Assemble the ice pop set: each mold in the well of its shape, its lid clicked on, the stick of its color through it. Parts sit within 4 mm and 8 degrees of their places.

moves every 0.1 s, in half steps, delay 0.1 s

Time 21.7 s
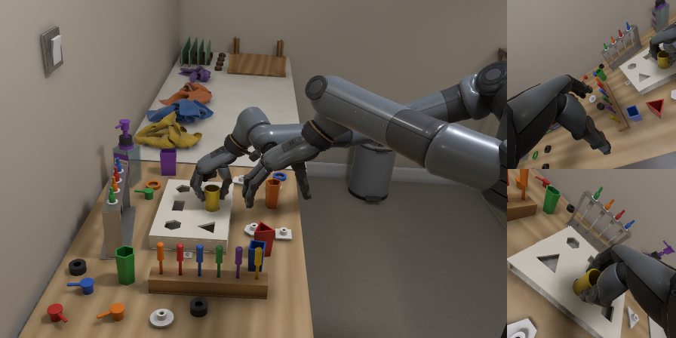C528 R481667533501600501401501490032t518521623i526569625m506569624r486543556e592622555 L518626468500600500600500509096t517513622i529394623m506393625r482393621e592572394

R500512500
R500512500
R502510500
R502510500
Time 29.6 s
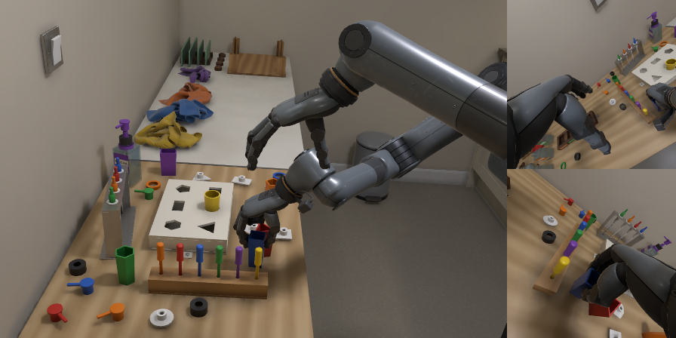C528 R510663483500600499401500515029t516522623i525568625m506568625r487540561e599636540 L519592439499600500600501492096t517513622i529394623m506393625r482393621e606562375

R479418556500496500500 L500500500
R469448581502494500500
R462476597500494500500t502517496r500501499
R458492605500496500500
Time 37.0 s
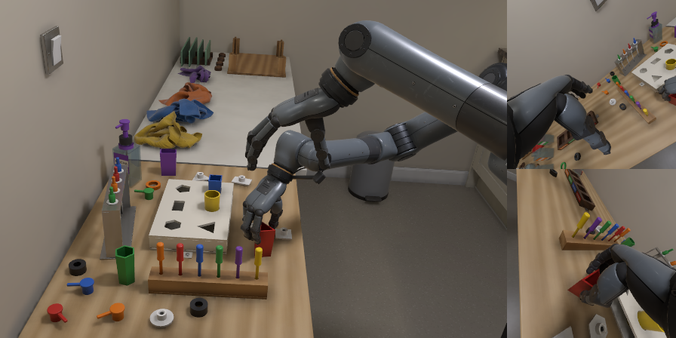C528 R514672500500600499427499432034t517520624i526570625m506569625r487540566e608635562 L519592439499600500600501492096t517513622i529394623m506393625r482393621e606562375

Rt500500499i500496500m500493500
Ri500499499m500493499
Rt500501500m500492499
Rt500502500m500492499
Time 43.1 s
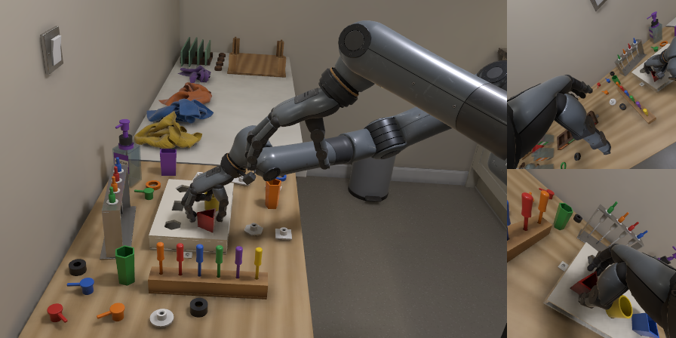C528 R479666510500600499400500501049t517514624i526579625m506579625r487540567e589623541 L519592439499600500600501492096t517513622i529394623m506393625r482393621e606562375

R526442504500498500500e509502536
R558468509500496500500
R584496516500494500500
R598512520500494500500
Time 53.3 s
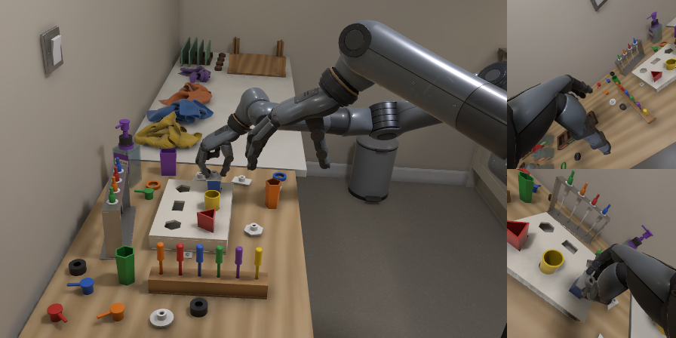C528 R482661555501600499400501493025t517526624i525569625m506567625r487541564e594620563 L519592439499600500600501492096t517513622i529394623m506393625r482393621e606562375

R518444506500494500500i500499500e513488530
R538438511500488502500
R562442519500484502500
R578450525500482500500
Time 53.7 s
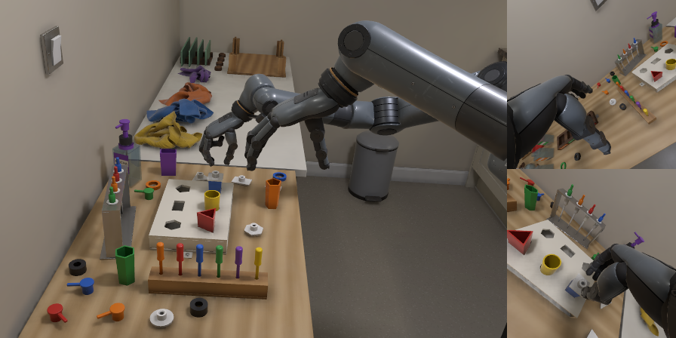C528 R485651556500600499401500489025t517526624i525567625m506567625r487540566e597619568 L519592439499600500600501492096t517513622i529394623m506393625r482393621e606562375

R578456525500482500500
R570462521500484500500
R556472515500488498500
R540482511500492498500
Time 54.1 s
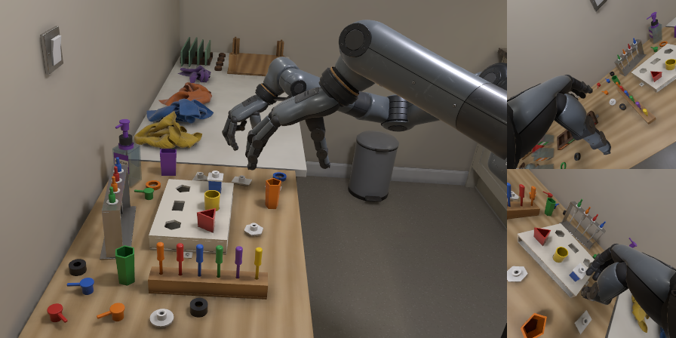C528 R503640561499600500403499476024t517526624i525567625m506567625r487540566e611621582 L519592439499600500600501492096t517513622i529394623m506393625r482393621e606562375

R520490506
R506498502498498498500
hold
hold
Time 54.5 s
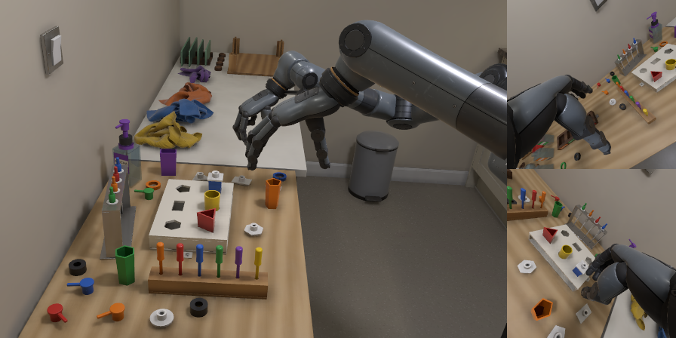C528 R507638562499600499404499473024t517526624i525567625m506567625r487540566e613621583 L519592439499600500600501492096t517513622i529394623m506393625r482393621e606562375

hold
B506500497
B516500493
B527500486
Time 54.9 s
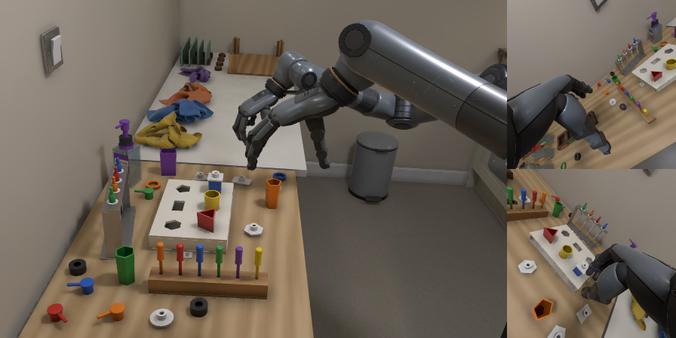C528 R506638562500600499404499473024t517526624i525567625m506567625r487540566e612621583 L519591439499600500600501492096t517513622i529394623m506393625r482393621e605562375

B537499481
B546499476
R496504504 L494502504 B554499475
B559499473
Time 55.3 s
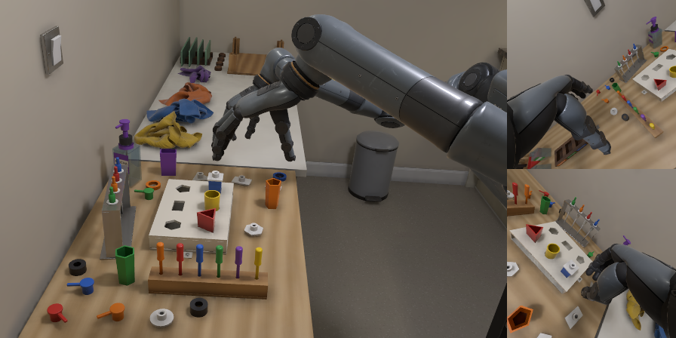C528 R496638570499600499402499478024t517526624i525567625m506567625r487540566e603621585 L501592446499600500599501486096t517513622i529394623m506393625r482393621e585562378

B562498471
L498502500 B562498469
B561498471
B558498474
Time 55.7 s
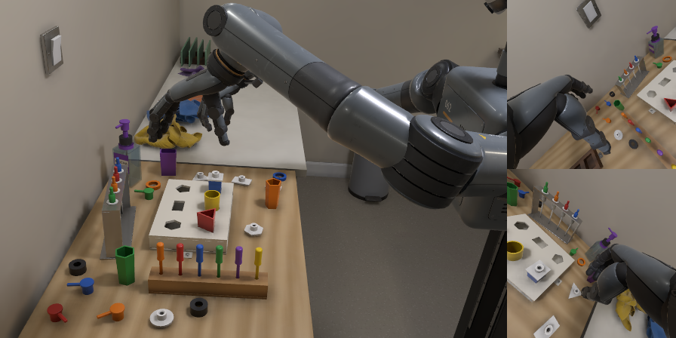C528 R476639586500600499401500488024t517526624i525567625m506567625r487540566e582621591 L469592463499600500597501477096t517513622i529394623m506393625r482393621e542562387

B554499476
B547499479
B538499483
R504496496 L506498496 B528499486
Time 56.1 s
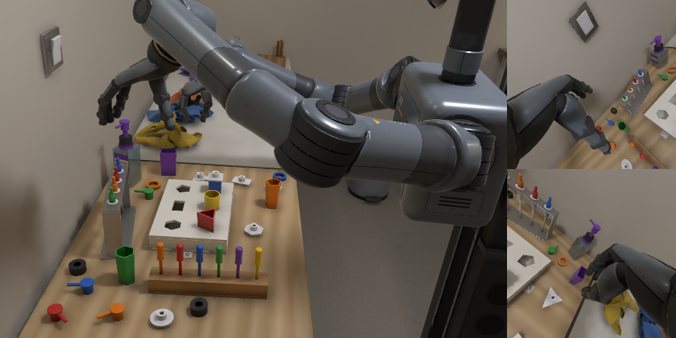C528 R462639598500600499400500494024t517526624i525567625m506567625r487540566e571621595 L448592475500600500596500471096t517513622i529394623m506393625r482393621e520562394

L508496498 B517500493
hold
hold
hold
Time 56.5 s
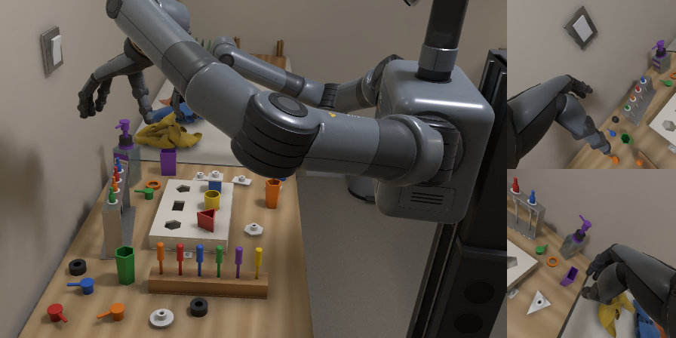C528 R457639603500600499400500497024t517526624i525567625m506567625r487540566e566621597 L439592480500600500595500468096t517513622i529394623m506393625r482393621e510562397

hold
hold
hold
hold
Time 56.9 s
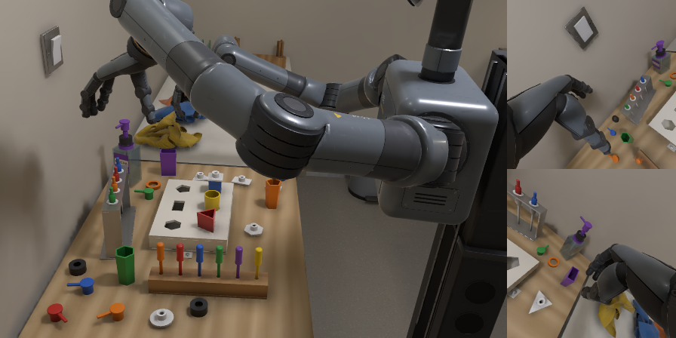C528 R458638602499600499400499497024t517526624i525567625m506567625r487540566e566621597 L440592480499600500595501468096t517513622i529394623m506393625r482393621e510562397

R502498500
hold
hold
R496500480t500498500i500502500m500503500 L498490484500490500500
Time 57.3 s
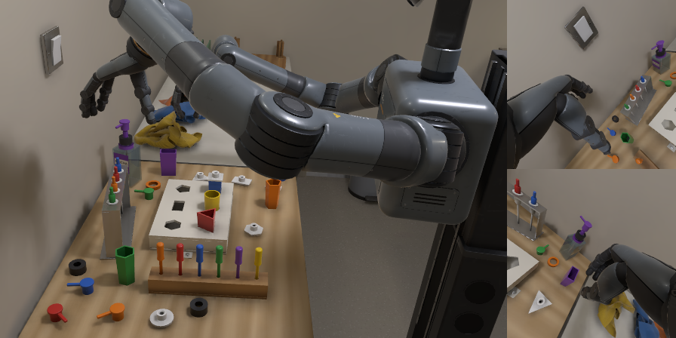C528 R458638602499600499400499497024t517526624i525567625m506567625r487540566e566621597 L440592480499600500595501468096t517513622i529394623m506393625r482393621e510562397

R493498456500498500500t500492500i501508500m500508500 L495478468500480500500
R491494428t500487500i501513500m500513500 L493468454500474500500
R486492410500496500500t500485500i501515500m500514500 L493464446500470500500
R484494398500496500500i501510500 L493462444500466500500
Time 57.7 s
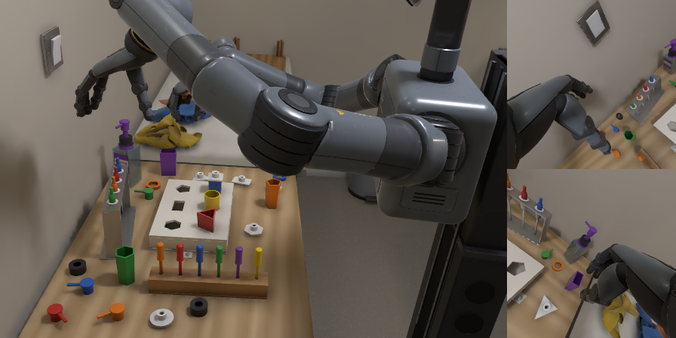C528 R457638594499600499400499496039t517519624i526575625m506575625r487540566e565622595 L439588474499600500598501480096t517513622i529394623m506393625r482393621e511560395

R482496392500496500500 L491462444500466498500
R482494390500496500500 L491462446500468498500
R482494392500494500500 L491464448498468500500
R484494392500494500500 L493470456498474500500
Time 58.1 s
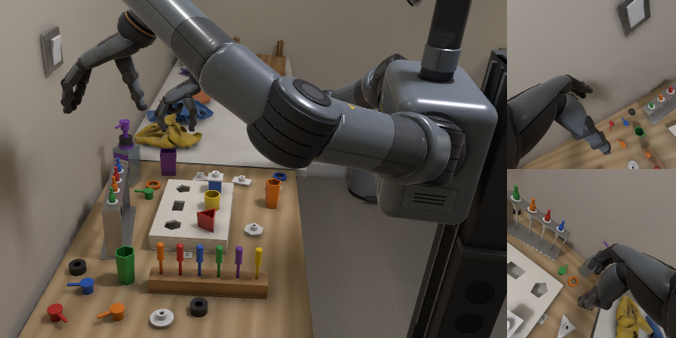C528 R453637571500600499400500493059t517509624i527584625m506584625r487540566e558624590 L438580462500600500600500505096t517513622i529394623m506393625r482393621e514556394

R484494392500496500500 L495478468500482500500
R482494390500496500500 L498488482500490500500
R482494390500496500500
R482494392500496500500
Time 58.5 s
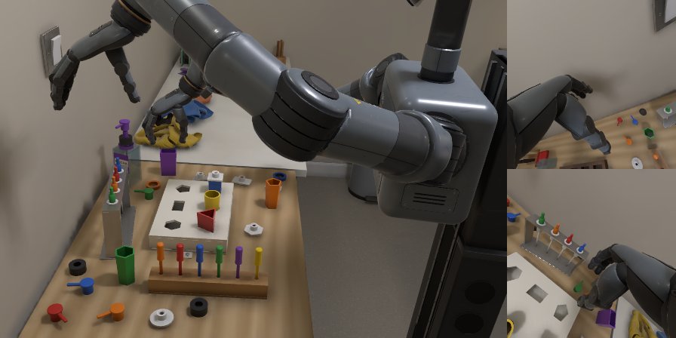C528 R449635544500600499401500489059t517509624i527584625m506584625r487540566e547626580 L436575455500600500598500520096t517513622i529394623m506393625r482393621e515553393

R484494392500494500500
R484494394 L502500502500500500500
R482492392498496502500
R482494392498496502500
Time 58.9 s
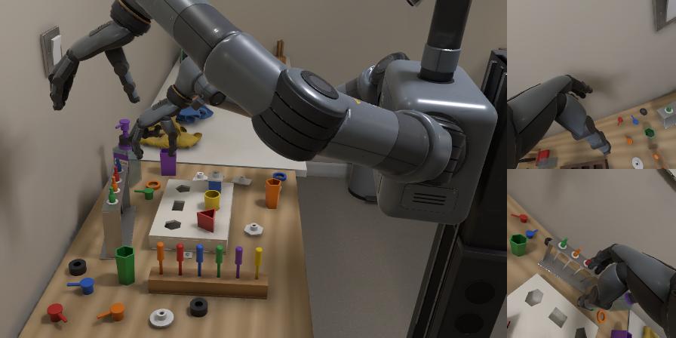C528 R446634524500600500401500486059t517509624i527584625m506584625r487540566e539625571 L436575455500600500598500520096t517513622i529394623m506393625r482393621e515553393

R484496392500494500500
R484498392
R484502394500496500500
R484524402500496502500
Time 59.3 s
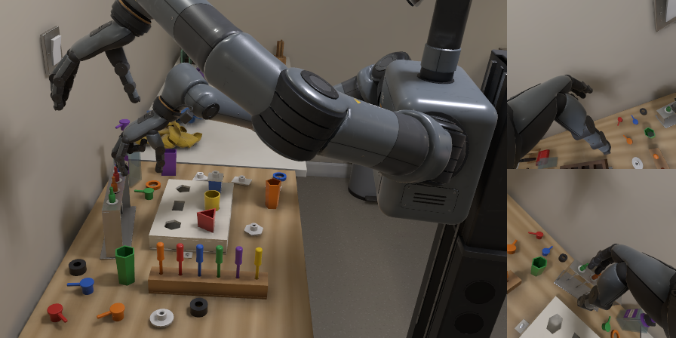C528 R442633497500600500402500483059t517509624i527584625m506584625r487540566e528621554 L436575455500600500598500520096t517513622i529394623m506393625r482393621e515553393

R486550412498494502500
R489572422e491496464
R489582430500496500500e488482478
R489580446500496502500e488482484
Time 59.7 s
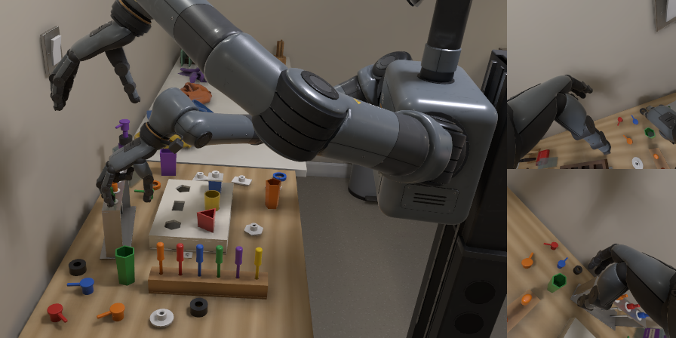C528 R439643480500600499402500480059t517509624i527584625m506584625r487540566e526620546 L436575455500600500598500520096t517513622i529394623m506393625r482393621e515553393

R493574460498496502500e496498480
R498558478
R500540492
R500522500
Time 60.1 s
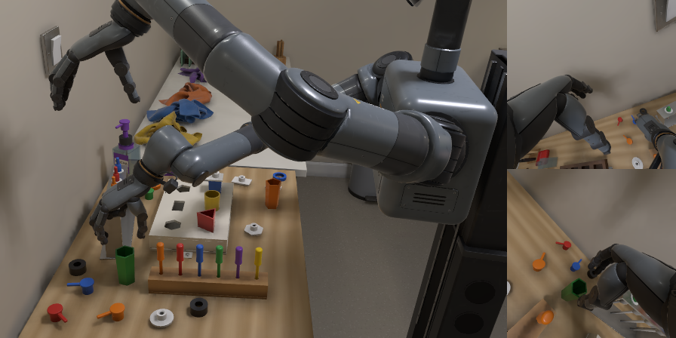C528 R437659471500600500403500477059t517509624i527584625m506584625r487540566e525619541 L436575455500600500598500520096t517513622i529394623m506393625r482393621e515553393

R500508502500498500500
hold
R500498500500500500500
R502502500t500501500i500498500m500497500
